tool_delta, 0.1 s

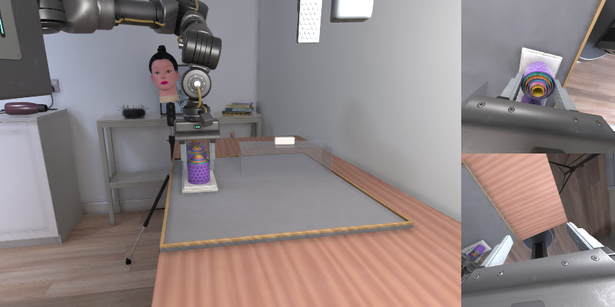R 71 -40 235, 0 100 0, -6 0 -100, 110. L -86 230 706, 0 100 0, -99 0 -16, 58. Camera 1094, 0 27 96, 100 1 0

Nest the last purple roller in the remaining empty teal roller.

R500500500500500500500 L500500500500500500515
